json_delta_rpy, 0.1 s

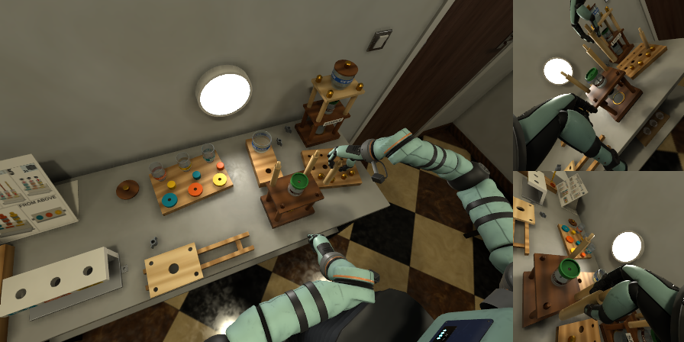R 533 -181 332, 0 -1 -100, 94 35 -1, 15, tips 13 24 104, 20 51 105, 5 52 105. L 376 30 273, 0 0 -100, -94 34 0, 60, tips 13 11 103, 13 -87 105, 5 -37 63. Base. Camera 390 287 965, 37 -34 -87, -58 -81 7

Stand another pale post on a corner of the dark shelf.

{"right": {"position": {"x": -3.7, "y": 11.8, "z": -1.9}, "rotation": {"roll": -0.2, "pitch": 0.1, "yaw": 1.8}, "grip": 0.00}, "left": {"grip": 0.75}}
